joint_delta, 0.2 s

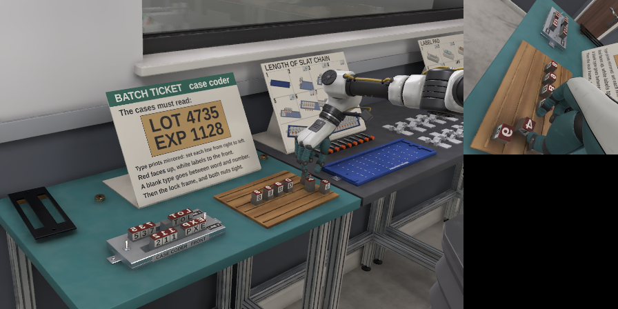R joints 8 70 48 107 -77 -85, 307 -669 67, 0 0 -100, 78 62 0, 13, tips 15 27 124, 15 67 125, 6 43 74, -10 40 66, -21 39 59. Torso joints 447. Base. Camera 427 636 637, 7 -92 -38, -99 -9 5

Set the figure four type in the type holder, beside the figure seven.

R497499503500503502501t500500500i500500500m500500500r500500500l500500500 B500500500
